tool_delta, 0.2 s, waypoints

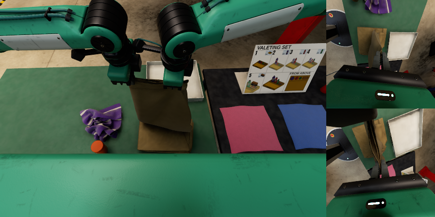R 31 377 306, 2 98 22, 11 -22 97, 6. L -101 374 318, 2 98 22, 9 -22 97, 5. Base. Head 0 60. Camera 1603, 0 87 49, 100 0 0

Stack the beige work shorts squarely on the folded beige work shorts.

R498480499503500500499 L498480499503500500498 B500500500
